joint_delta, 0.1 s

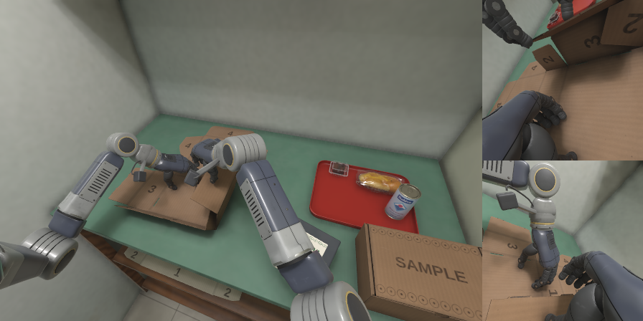R joints -1 60 -52 71 62 -60 -18, 528 168 955, 9 25 -96, 33 91 27, 54, tips 16 12 125, 21 81 125, 4 82 125, -12 82 122, -27 84 109. L joints 56 38 -49 86 54 -81 -40, 522 282 836, 1 0 -100, -77 64 -1, 50, tips 13 -16 124, 21 -81 125, 4 -80 125, -12 -82 122, -28 -84 109. Torso joints 547. Base. Camera 216 -168 1411, 60 41 -69, 51 -86 -6

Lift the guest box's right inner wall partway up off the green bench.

R511546510497516431513501t501500500i500499500m500499500r500500500l500500500 L500493494482492504490484t501498501i500505500m500503500r500500500l500501500 T499 B500500500
